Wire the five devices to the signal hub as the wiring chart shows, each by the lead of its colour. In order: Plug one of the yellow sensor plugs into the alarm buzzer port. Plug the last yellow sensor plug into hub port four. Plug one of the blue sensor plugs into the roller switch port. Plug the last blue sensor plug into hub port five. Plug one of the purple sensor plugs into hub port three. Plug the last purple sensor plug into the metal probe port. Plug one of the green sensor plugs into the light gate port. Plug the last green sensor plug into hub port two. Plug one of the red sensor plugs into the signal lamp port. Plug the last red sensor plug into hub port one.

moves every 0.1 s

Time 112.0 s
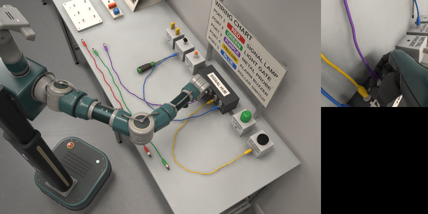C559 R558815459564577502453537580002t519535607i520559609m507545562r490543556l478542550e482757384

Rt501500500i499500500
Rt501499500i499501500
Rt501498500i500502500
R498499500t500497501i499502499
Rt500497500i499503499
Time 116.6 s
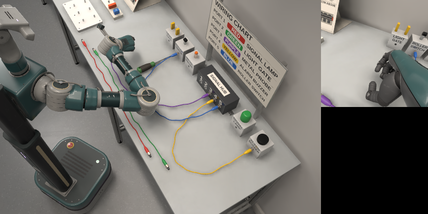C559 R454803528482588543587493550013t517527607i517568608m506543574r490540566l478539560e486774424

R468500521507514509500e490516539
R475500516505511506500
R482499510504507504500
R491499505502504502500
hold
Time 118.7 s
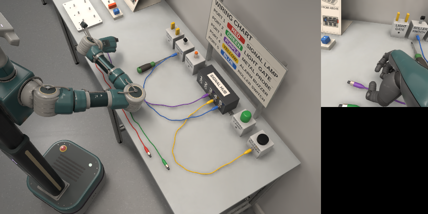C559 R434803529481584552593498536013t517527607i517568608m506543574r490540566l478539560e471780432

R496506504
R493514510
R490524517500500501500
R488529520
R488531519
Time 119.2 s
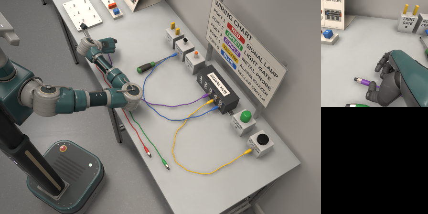C559 R430811535480583551593500536013t517527607i517568608m506543574r490540566l478539560e467785437

R489529516e491513510
R493524510
R497519504501500500500
R499515500
R499511499
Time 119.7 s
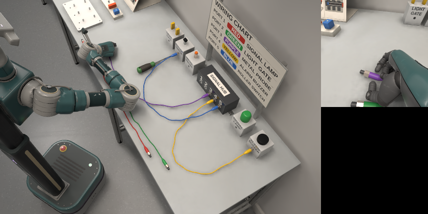C559 R428823539480583552593500536013t517527607i517568608m506543574r490540566l478539560e464791440

R499506499
Rt499499500
Ri500499500
R499505499499500501500r500500501l501500500
hold
hold
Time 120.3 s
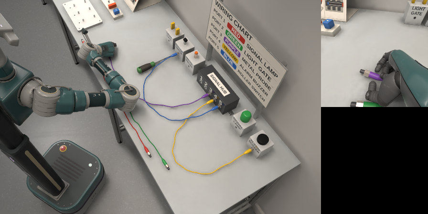C559 R428824539480583552593500537013t518527606i518567607m506543574r490540566l479539560e464791439

Rt498499501r500501501
Rt499504501i500495501
hold
Ri500495500
Rt499503500i500495500
Ri500495500
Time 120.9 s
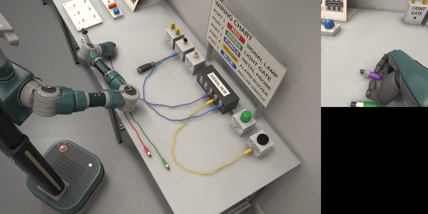C559 R428823539480583552593500537007t518531606i518562608m506543574r490540566l479539560e464791439

Rt499502500i500495500
R499505500t500503500i501495500
R499504500i500501500
R499503500t500505498i501495498m500500499r500500499l500500499
R499502500t500512494i502488493m500500497r500500497l500500497
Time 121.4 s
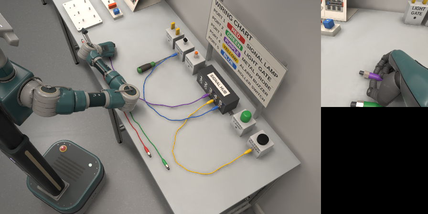C559 R428824539480583552593500537003t518533606i519559608m506543574r490540566l479539560e464791440

R499502499498500499500t501516491i503483490
R498501499494500498500m500500497r500500497l501500497
R498500499491500497500t501516491m500500497r500500497l501500497
R498500500491500497500m500500497r500500497
R498500499493500497500m500500497r500500497l500500498
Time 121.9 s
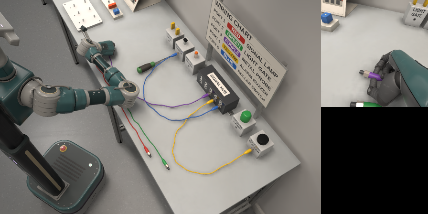C559 R428824539483589543593500537001t519535606i519557607m506543569r490540561l479539555e463789444

Rm500500497r500500497l500500498
hold
Rm500500497r500501498l500501498
hold
R499498500
R499489499m500501498r499501499l500501499e503493501
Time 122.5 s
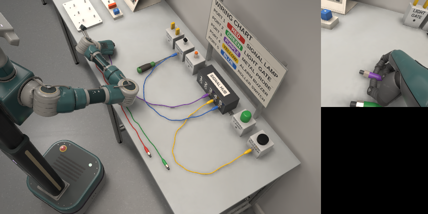C559 R428824539484590540593500537001t518535606i519557607m506543564r491541558l479540552e463789445

R500477498t501514492i502486492e505488502
R503465494501501500500t500509495i501490495r499501498l500501499e508483500
R509461487500504500500t500506497i501492497m500501499l500501499
R520470475500509500500r500501499
R530484464500513500500t501508496i502491496r500502499
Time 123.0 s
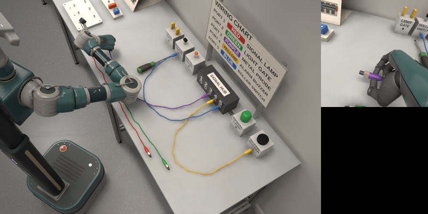C559 R431810535486590541594500533002t518534606i519557608m506545563r490542556l478542551e467782443

R536495457500515500500t501510495i502489494e515494462
R538497455499516500500t501511494i502488493r500501500e515492459
R538497455499517500500t501513493i501487492e513491458
R538498456499517500500t501512494i498489493e511491457
R538498456500517500500t503513493i496489493
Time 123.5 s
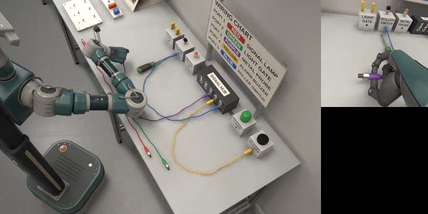C559 R450808514497590543600501506001t517534606i524556608m506545562r490543556l478542551e473778423

R538498456500516500500t503512494
R537498456499516500500t502507496i501493496
R537498456499516500500
R537498456499517500500
R538498456500517500500t501507497
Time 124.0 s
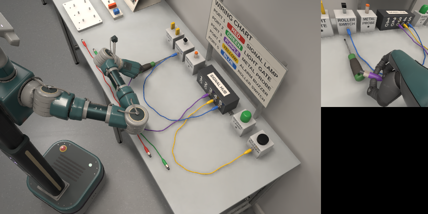C559 R473807489509590542597501475002t519534606i518557608m506545562r490543556l478542551e475772400

R538498457500517500500
R538498456499516500500
R538498456499516500500
R538497456499517500500
R537497457500517500500
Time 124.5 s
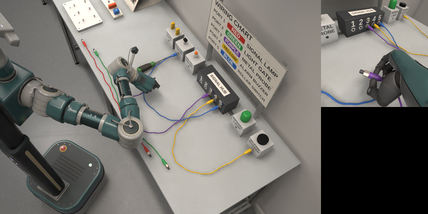C559 R493806467520591537586502449002t519534606i518557608m506545562r490543556l478542551e472761381

R537497457500517500500
R538498456499516500500
R538498456499516500500
R538498456500516500500
R537497457500517499500
